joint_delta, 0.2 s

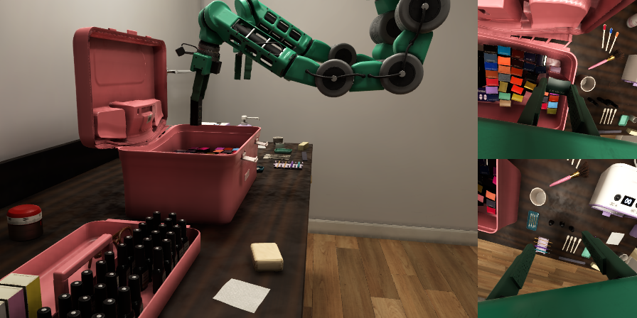R joints -13 7 89 25 108 165 -91, 515 -105 1063, 5 7 -100, 51 -86 -3, 88. L joints -5 13 59 49 135 134 -47, 605 170 997, 26 -10 -96, -8 -99 8, 36. Torso joints 338. Base. Camera 248 1418 1086, 17 -96 -21, -98 -18 1

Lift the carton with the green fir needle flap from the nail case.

R448595430482489485637462 L472436539546457487462497 T507 B500500500
